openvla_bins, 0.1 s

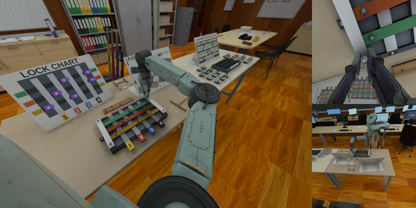R -64 -65 715, 0 73 69, -94 23 -24, 12. Base. Camera 513, 0 -73 -68

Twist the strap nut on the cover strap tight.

128 128 128 128 133 133 0 128 128 128
